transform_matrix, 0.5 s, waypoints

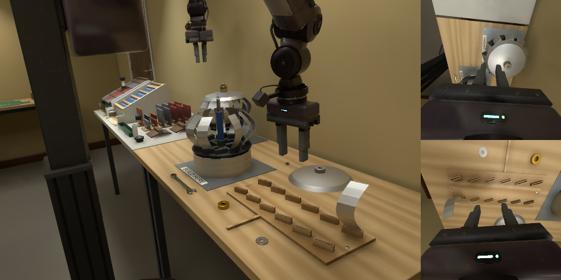R 351 -379 934, 4 3 -100, -15 99 2, 48. L 495 357 1132, 0 0 -100, 100 0 0, 22. Base. Camera -114 -897 1183, 42 86 -29, 88 -46 -8
right matrix: -0.988 -0.147 0.045 0.351 -0.146 0.989 0.025 -0.379 -0.048 0.018 -0.999 0.934; gripper: 0.048
left matrix: 0.004 1.000 -0.004 0.495 1.000 -0.004 -0.004 0.357 -0.004 -0.004 -1.000 1.132; gripper: 0.022
base: 0.000 0.000 0.000

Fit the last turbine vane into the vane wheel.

right matrix: -0.998 -0.004 0.058 0.375 -0.003 1.000 0.024 -0.511 -0.058 0.023 -0.998 0.909
left matrix: 0.004 1.000 -0.005 0.496 1.000 -0.004 -0.003 0.356 -0.003 -0.005 -1.000 1.132
